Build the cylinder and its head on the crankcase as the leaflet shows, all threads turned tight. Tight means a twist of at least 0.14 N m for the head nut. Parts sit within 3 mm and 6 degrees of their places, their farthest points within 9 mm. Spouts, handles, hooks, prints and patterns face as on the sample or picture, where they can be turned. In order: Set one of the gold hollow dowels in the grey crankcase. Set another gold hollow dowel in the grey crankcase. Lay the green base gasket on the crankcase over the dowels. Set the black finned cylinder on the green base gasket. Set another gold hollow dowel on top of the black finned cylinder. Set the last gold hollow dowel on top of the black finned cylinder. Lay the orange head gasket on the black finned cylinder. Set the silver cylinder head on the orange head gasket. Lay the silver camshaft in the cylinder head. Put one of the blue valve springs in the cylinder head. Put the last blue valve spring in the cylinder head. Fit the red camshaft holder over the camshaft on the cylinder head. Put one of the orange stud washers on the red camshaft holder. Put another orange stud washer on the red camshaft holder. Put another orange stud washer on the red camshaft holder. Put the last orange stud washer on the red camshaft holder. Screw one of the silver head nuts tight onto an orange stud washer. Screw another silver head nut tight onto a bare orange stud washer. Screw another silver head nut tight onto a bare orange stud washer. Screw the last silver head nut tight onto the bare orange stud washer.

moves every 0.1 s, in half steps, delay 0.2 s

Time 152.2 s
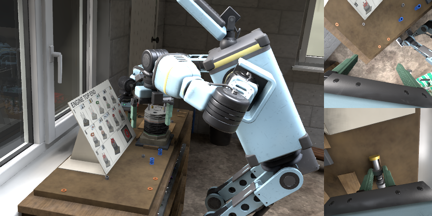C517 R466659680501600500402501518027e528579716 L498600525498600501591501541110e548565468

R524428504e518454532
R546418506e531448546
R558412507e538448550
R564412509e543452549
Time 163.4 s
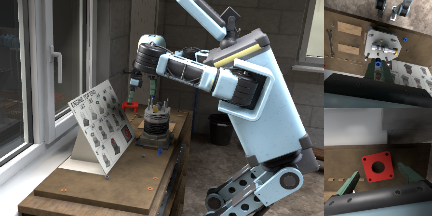C517 R466645750483599499498500600108e549573738 L497605641500600500482500402016e494551564

L500522500
L500520500e499504502
L500518500
L500510500
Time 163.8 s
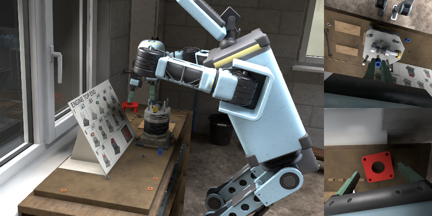C517 R466645750483599499498500600108e549573738 L497611641500600501482501402016e493555564

hold
L500500500
hold
L500502500
L500510500
L500520500
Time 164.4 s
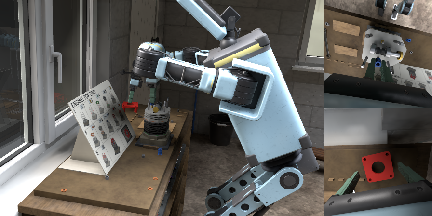C517 R466645750483599499498500600108e548573738 L497614641500600501482501402016e493555564

L500522500
L500518500
hold
hold
